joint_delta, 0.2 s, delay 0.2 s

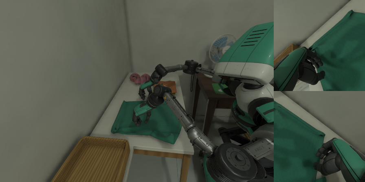R joints 120 34 -82 90 -115 82 -122, 680 -98 61, -1 0 -100, 100 -5 -1, 16, tips 15 32 124, 21 62 125, 4 63 125, -12 63 122, -28 65 109. L joints 114 42 -74 98 63 -85 53, 660 135 62, -1 1 -100, -100 1 1, 15, tips 15 -32 124, 21 -61 125, 4 -62 125, -13 -62 122, -28 -64 110. Torso joints 66. Base. Camera 530 674 553, 23 -85 -48, -97 -22 -9

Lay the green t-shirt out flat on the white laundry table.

R499501499502498498501484t501517494i500491498m500495499r500500500l500501500 L499500499502498502501485t502479493i500512496m500506498r500499500l500500500 B501500500
